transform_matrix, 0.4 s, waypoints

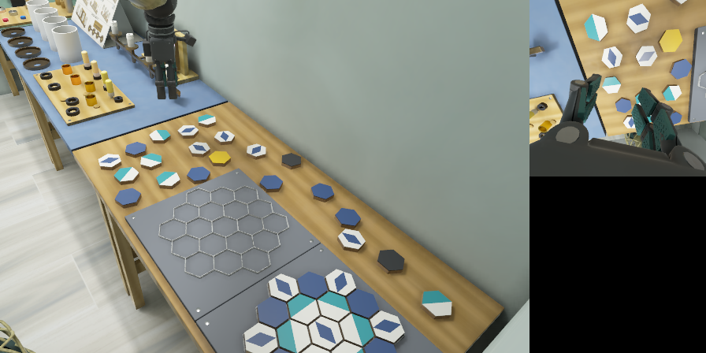R 841 60 977, 0 0 -100, -56 -83 0, 63. Base. Camera 353 -825 1488, 55 54 -64, 73 -68 6
matrix: 0.827 -0.562 -0.003 0.841 -0.562 -0.827 0.005 0.060 -0.005 -0.002 -1.000 0.977; gripper: 0.063
base: 0.000 0.000 0.000

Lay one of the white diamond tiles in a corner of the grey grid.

matrix: 0.828 -0.560 -0.001 0.840 -0.560 -0.828 0.006 0.060 -0.004 -0.004 -1.000 0.977
base: 0.013 0.000 0.000
